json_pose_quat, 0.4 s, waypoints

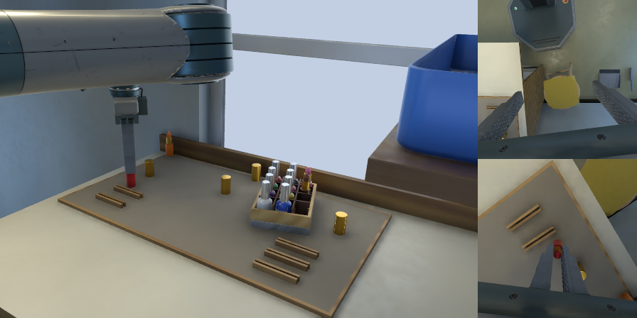R 595 -247 59, 0 0 -100, 79 61 0, 15. L 355 73 325, 0 0 -100, 0 100 0, 128. Base. Camera -109 -792 419, 87 34 -36, 38 -92 3
{"right": {"position": [0.595, -0.247, 0.059], "rotation": [0.000, 0.439, 0.898, -0.001], "gripper": 0.015}, "left": {"position": [0.355, 0.073, 0.325], "rotation": [0.001, 0.001, -1.000, -0.001], "gripper": 0.128}, "base": [0.000, 0.000, 0.000]}

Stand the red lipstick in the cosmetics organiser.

{"right": {"position": [0.595, -0.261, 0.080], "rotation": [0.000, 0.443, 0.896, -0.001], "gripper": 0.000}}
